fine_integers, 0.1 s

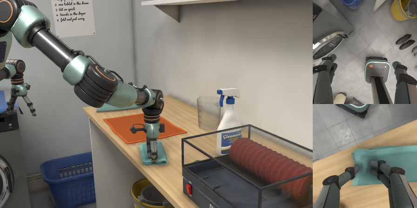R 356 -539 820, 2 1 -100, 90 44 2, 21, tips 0 -20 145, 12 18 146, -12 18 146. L 544 238 888, 0 0 -100, 0 -100 0, 126, tips 0 75 145, 12 -74 147, -12 -74 147. Camera -739 -962 1352, 91 33 -26, 34 -94 -3
35576,-53904,82040,16574,26545,319,2050,0,-1973,14516,1152,1812,14630,-1151,1763,14625,54434,23765,88840,-31403,-8,31,12610,0,7515,14544,1151,-7410,14652,-1151,-7410,14652

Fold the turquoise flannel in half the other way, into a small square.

35763,-53759,81816,16613,26554,314,1329,0,-1573,14516,1151,1413,14630,-1152,1363,14625,54416,23739,88861,-31408,-6,17,12610,0,7516,14543,1151,-7410,14652,-1152,-7410,14652
